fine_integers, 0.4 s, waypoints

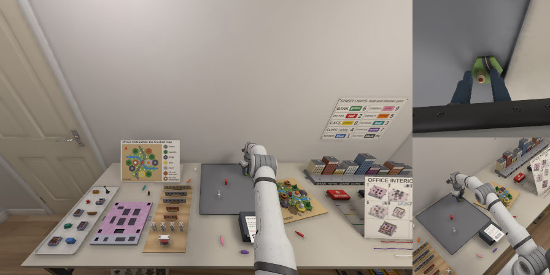R 780 -145 29, 0 0 -100, 29 -96 0, 27. Base. Camera 15 150 770, 87 0 -50, 0 -100 0
77964,-14478,2906,-31045,-4557,-43,2739,0,0,0

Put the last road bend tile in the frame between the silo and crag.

77951,-14485,2906,-31045,-4560,-41,39,4,2,-3
